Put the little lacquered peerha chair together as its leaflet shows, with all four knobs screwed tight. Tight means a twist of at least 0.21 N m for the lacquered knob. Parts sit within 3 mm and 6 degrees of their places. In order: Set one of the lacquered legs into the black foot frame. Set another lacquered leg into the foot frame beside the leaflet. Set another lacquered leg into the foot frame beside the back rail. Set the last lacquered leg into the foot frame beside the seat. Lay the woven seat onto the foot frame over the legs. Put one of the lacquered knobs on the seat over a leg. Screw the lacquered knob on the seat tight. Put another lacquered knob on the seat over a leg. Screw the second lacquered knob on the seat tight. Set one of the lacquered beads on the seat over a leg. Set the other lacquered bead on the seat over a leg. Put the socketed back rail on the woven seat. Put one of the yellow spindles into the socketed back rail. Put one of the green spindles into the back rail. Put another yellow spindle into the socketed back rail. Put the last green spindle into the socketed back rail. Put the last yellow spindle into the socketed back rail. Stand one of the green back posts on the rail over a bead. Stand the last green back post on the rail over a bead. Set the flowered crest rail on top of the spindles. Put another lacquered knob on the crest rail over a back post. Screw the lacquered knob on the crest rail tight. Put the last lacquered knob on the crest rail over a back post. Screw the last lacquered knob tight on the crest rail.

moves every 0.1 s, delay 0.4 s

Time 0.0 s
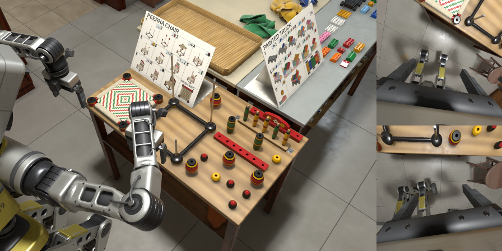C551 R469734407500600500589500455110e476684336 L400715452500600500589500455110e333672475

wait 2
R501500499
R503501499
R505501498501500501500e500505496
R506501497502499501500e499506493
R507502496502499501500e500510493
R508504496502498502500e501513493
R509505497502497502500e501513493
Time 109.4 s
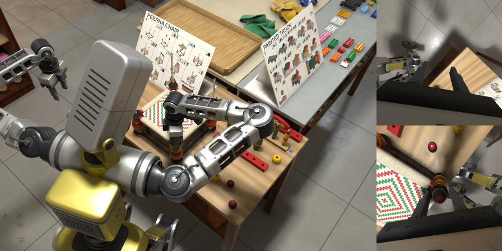C551 R491759439500600500509500400047e554688406 L377741484500600500528500596054e325698436

R535501501500480500500
R546512501500473500500
R549517500500470500500
R548518496500468500500e516513464
R546518491500468499500
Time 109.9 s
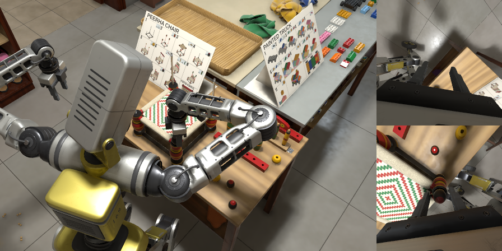C551 R497756439499600500521500402047e559689399 L377741484500600500528500596054e325698436

R543517484501468499500
R539518475500467499500
R535518468500467499500
R530518463500468500500
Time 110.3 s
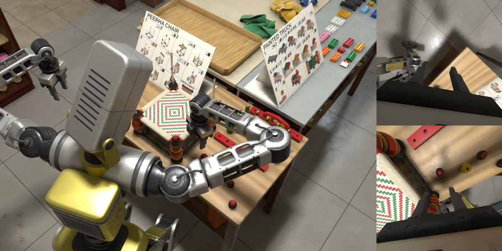C551 R518763438499600500561500420047e566695383 L377741484500600500528500596054e325698436

R527517461500470500500
R525517461500472499500
R520516467500477499500
R512516478499484500500
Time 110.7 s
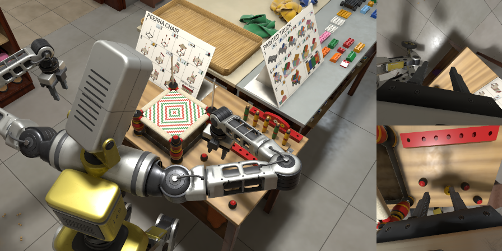C551 R534770427500600500590500457047e569702362 L377741484500600500528500596054e325698436

R506511490499491500500
R503506497
R501501499
hold
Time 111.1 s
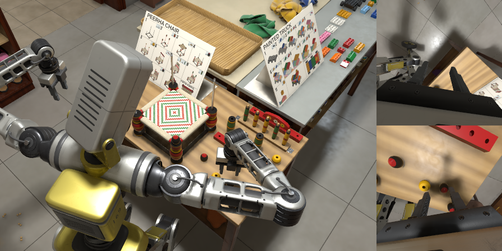C551 R543777412500600501600501492047e567707345 L377741484500600500528500596054e325698436

hold
hold
R500509500
R500518500501500499500
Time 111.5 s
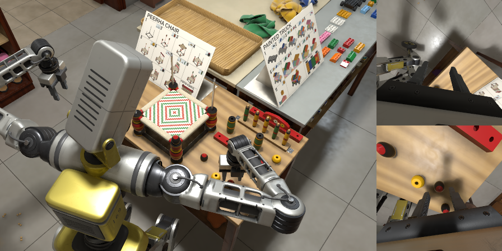C551 R544780410499600500600501498047e567707344 L377741484500600500528500596054e325698436

R500524500
R500524500
R500520500
R500513500
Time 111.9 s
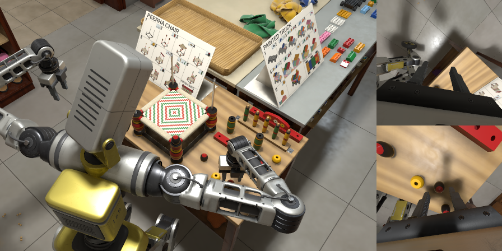C551 R544783410500600500600500497047e567707345 L377741484500600500528500596054e325698436

R500506500
hold
hold
hold
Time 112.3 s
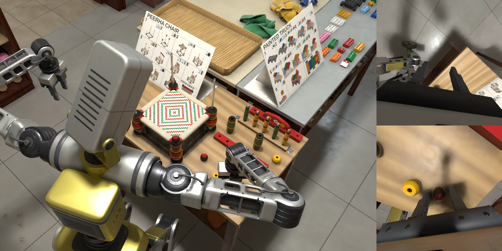C551 R544792410500600500600500498047e568708348 L377741484500600500528500596054e325698436

R500500500500500500474
hold
hold
hold
R498494501500499500500
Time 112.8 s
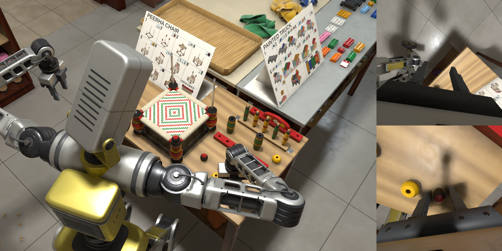C551 R544792410500600500600500498046e568708348 L377741484500600500528500596054e325698436

R496483503500497500500
R490472507500493500500
R481463512500487500500
R475458517500482500500
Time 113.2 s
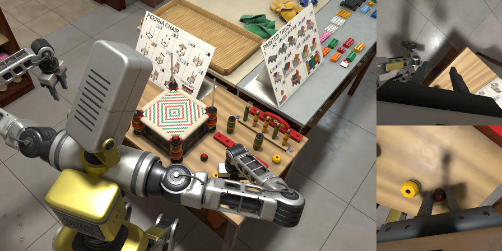C551 R544791410500600500600500498030e568708348 L377741484500600500528500596054e325698436

R472457518499480500500
R471457518499480500500
R471458519500480501500e501482535
R469461521500479501500e499479540
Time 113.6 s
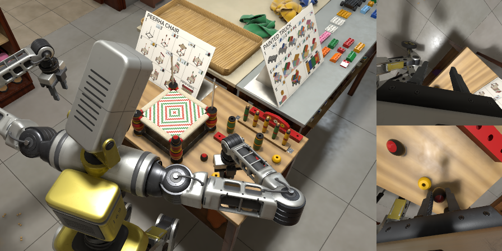C551 R537777415501600501599499515030e568706352 L377741484500600500528500596054e325698436

R466465523500479500500e496475545
R462471525500479500500e491478551
R459476527500479500500e486480554
R456483528500479501500e481481554
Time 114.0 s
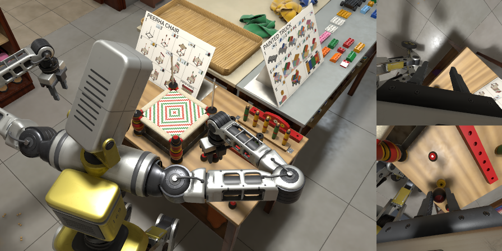C551 R525759423500600501590500544030e569699367 L377741484500600500528500596054e325698436

R455487529500479501500
R455490530500480501500
R455492530501480500500
R455494530501480500500
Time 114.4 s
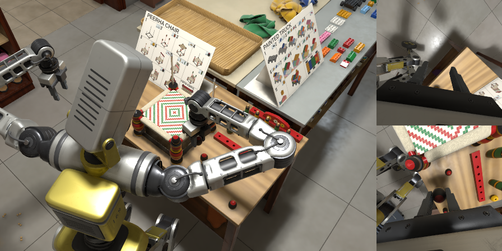C551 R507748434500600500572500570030e563690389 L377741484500600500528500596054e325698436

R454495530501480500500e463494541
R454499530500480501500e460497538
R454501531501480501500e458501535
R455504531501480500500e457505532
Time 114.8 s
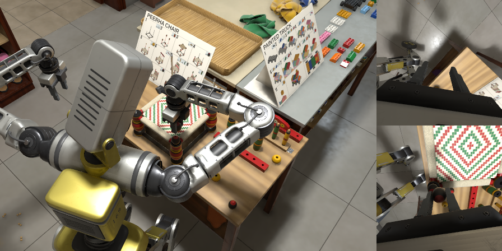C551 R488744447500600500548500588030e550686411 L377741484500600500528500596054e325698436

R455506530501480500500e456507528
R456508530501480500500e455509524
R457509529501480501500e455510520
R463508525501483501500
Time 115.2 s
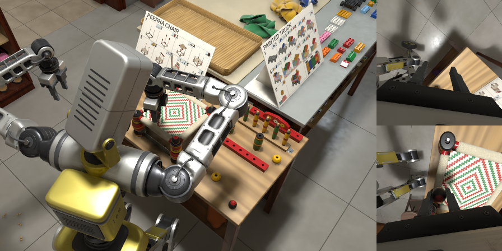C551 R468745460500600500520500598030e532686426 L377741484500600500528500596054e325698436

R474505519501488500500
R485503512501493500500
R494501506
hold
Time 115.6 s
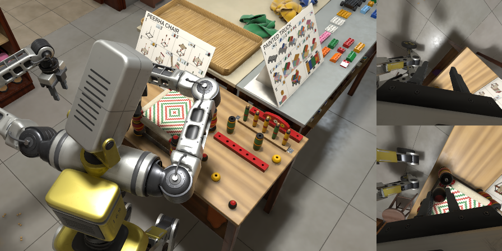C551 R450748472499600500492500600030e513690435 L377741484500600500528500596054e325698436

R501500501
hold
hold
hold
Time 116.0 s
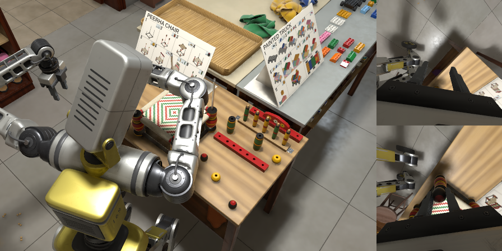C551 R446749475499600500485499599030e508691436 L377741484500600500528500596054e325698436

R506505501
R511510502
R511513501
R508512500
R504510501
R502508501
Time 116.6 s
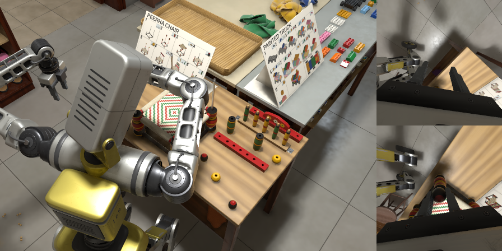C551 R448750475499600500486499599030e510692436 L377741484500600500528500596054e325698436

R500508500
R500509500
hold
hold
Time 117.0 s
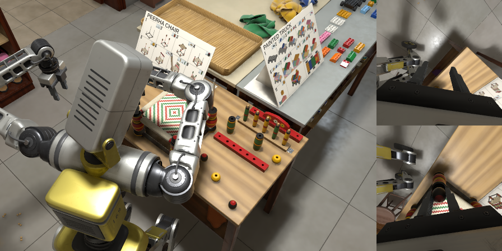C551 R451755475499600500486500599030e511694436 L377741484500600500528500596054e325698436

hold
R501500500500509500500
R501500500500521500500e501496499
R501500501500536500500
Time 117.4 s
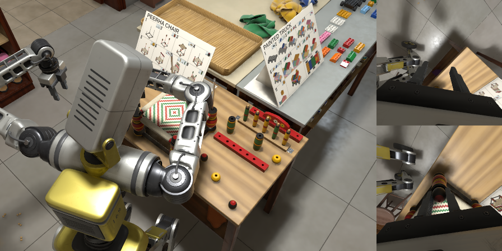C551 R450757475499600500485500599030e511696437 L377741484500600500528500596054e325698436

R501500501500549500500e500495499
R501500501499555500500
R501500501499556500500e499494499
R501500501499557500500
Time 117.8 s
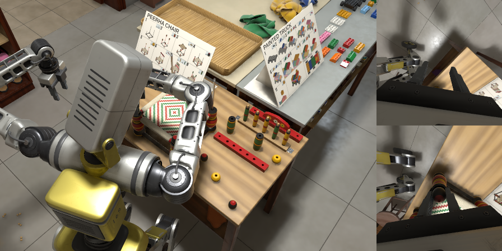C551 R450757475499600500506500600030e511695436 L377741484500600500528500596054e325698436

R501500501500557501500e499492499
R501500501500557501500
R501500501499557501500e498492499
R501500501499557501500
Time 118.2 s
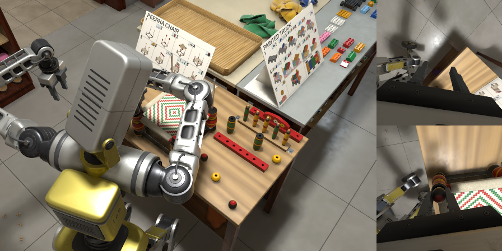C551 R450757475499600500575500567030e510693436 L377741484500600500528500596054e325698436

R501500501500556500500
R502500501500556500500e498492499
R502500501500557500500
R502500501499557500500e497490498
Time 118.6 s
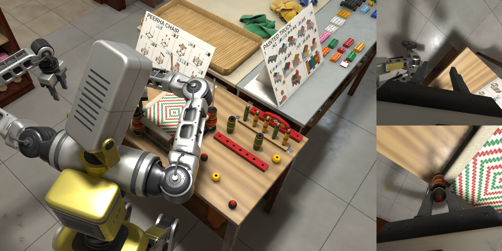C551 R450757475499600500600501490030e510690436 L377741484500600500528500596054e325698436

R502500501499555500500
R502500501500548500500
R502500501500539500500
R502500501500523500500
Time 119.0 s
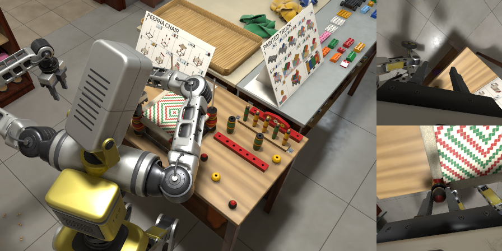C551 R450757475499600500561501421030e509686435 L377741484500600500528500596054e325698436

hold
hold
hold
R500500500500500500500
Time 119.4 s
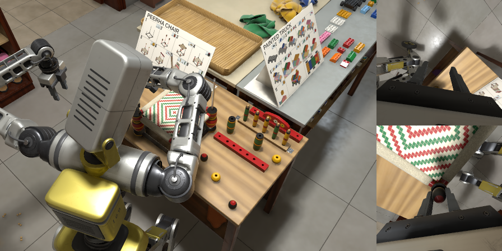C551 R450757475498600501502501400030e508684435 L377741484500600500528500596054e325698436

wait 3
R501500500500491499510
R502500500500479499500
R501500500500464500500
R500500500500452500500e503507501
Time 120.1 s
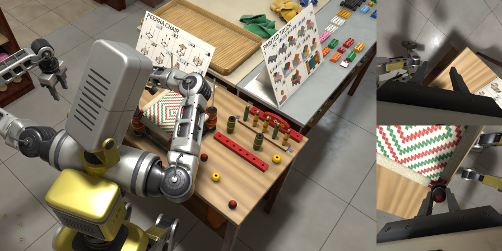C551 R450757475498600501500501400030e508684435 L377741484500600500528500596054e325698436

R500501500501446500500
R500500500501445500500
R500500500501445499500e502506501
R500500500501445499500
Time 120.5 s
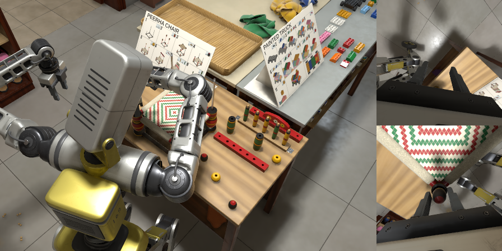C551 R451757475499600500546501411040e509687435 L377741484500600500528500596054e325698436

R499500500500444500500
R500501500500444500500e501506501
R500500500501445499500
R500500500501445499500
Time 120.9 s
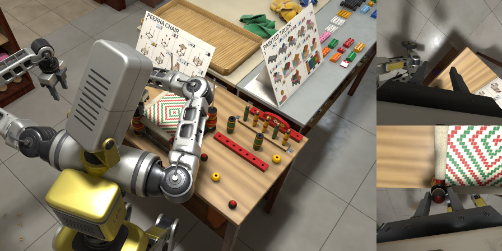C551 R450757475499600501596501472040e510690436 L377741484500600500528500596054e325698436

R500500500500445500500e501506501
R501500500500445500500
R500500500501444500500
R500501500501444500500e500504501
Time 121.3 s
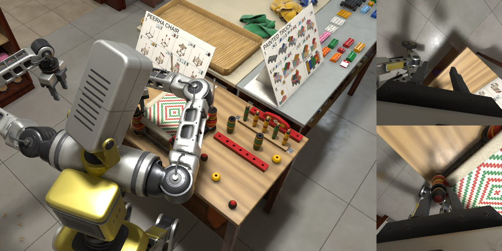C551 R450757475499600501586500551040e511693436 L377741484500600500528500596054e325698436

R500500500501445499500
R500499500501445499500
R499500500501444500500e501503500
R500500500500445500500
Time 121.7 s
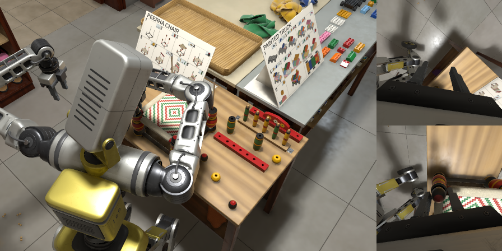C551 R451758475499600500522500598040e512695436 L377741484500600500528500596054e325698436

R500500500500445500500
R500500500501444500500
R500500501501444500500e500501500
R500500500501446499500
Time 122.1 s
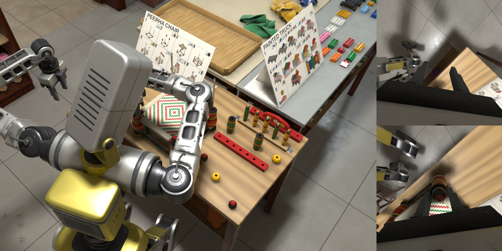C551 R451757475499600500445499583040e512696437 L377741484500600500528500596054e325698436

R500500500501453500500
R500500500500463500500
R500500500500479500500
hold
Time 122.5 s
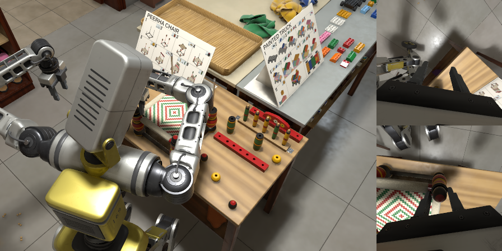C551 R451757476499600500402499518040e512698437 L377741484500600500528500596054e325698436

hold
R500500500500500500500
hold
hold
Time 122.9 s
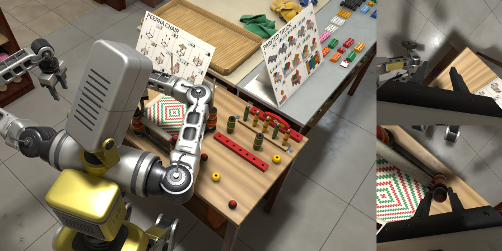C551 R450757475499600500402499483040e512699437 L377741484500600500528500596054e325698436

R500500500500510500460
R500500500500521500500e499495500
R501500500500536500500
R501500500500548500500
R501500500499554500500
R501500500499556500500e499497500
